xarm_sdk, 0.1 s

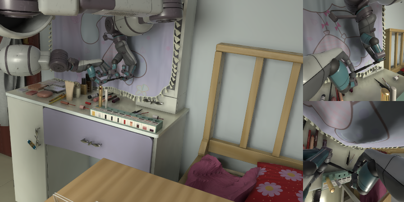R 684 -69 169, -61 -9 -78, 67 -57 -46, 0, tips 24 46 133, 28 69 135, 8 54 87. L 726 30 128, 32 -60 -74, -88 10 -46, 0, tips 25 -46 134, 28 -68 136, 9 -56 79. Base. Camera -440 -879 551, 82 46 -33, 51 -86 8
right.set_servo_cartesian([683.8, -68.9, 169.1, -149.5, 24.3, 63.2])
right.set_gripper_position(0)
right.move_thumb(24.3, 45.6, 132.9)
right.move_index(27.9, 69.3, 135.3)
right.move_middle(8.2, 54.5, 87.1)
left.set_servo_cartesian([726.2, 29.5, 127.8, -147.8, -29.7, -113.6])
left.set_gripper_position(0)
left.move_thumb(25.2, -45.9, 133.7)
left.move_index(27.9, -67.9, 135.6)
left.move_middle(8.6, -55.8, 79.1)
base.move(0.0, 0.0, 0.0)

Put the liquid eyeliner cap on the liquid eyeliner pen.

right.set_servo_cartesian([686.1, -63.5, 166.1, -149.5, 24.3, 63.2])
right.move_thumb(24.1, 48.0, 131.8)
right.move_index(28.0, 67.0, 134.1)
right.move_middle(8.2, 54.5, 87.0)
left.set_servo_cartesian([726.1, 29.4, 127.9, -147.8, -29.7, -113.7])
left.move_thumb(25.6, -53.8, 130.7)
left.move_index(29.7, -58.3, 129.6)
left.move_middle(8.6, -55.8, 79.0)
base.move(0.1, 0.0, 0.0)
